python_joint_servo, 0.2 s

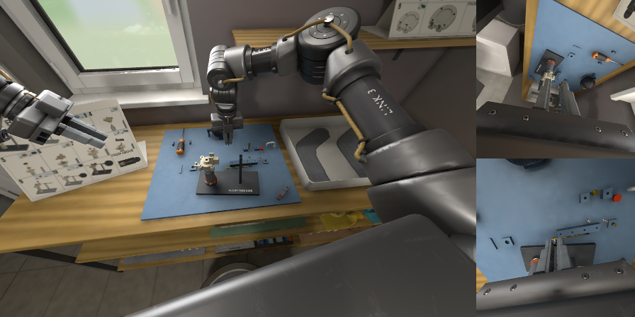R joints 109 9 -117 80 -69 23 -13, 588 -113 958, -1 1 -100, -12 -99 -1, 8. L joints 121 51 -103 105 -62 39 69, 505 233 1127, 0 -56 -83, 100 0 0, 18. Torso joints 708. Base. Head -16 50. Camera 125 -21 1400, 62 -18 -76, -28 -96 0
right.servo_j([1.895, 0.154, -2.040, 1.389, -1.211, 0.400, -0.218])
right.gripper.move(0.008)
left.servo_j([2.114, 0.888, -1.798, 1.834, -1.087, 0.687, 1.200])
left.gripper.move(0.018)
torso.move(0.708)
base.move(0.000, 0.000, 0.000)
head.move(-0.280, 0.865)

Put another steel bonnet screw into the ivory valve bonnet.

right.servo_j([1.943, 0.072, -2.004, 1.350, -1.252, 0.459, -0.211])
right.gripper.move(0.000)
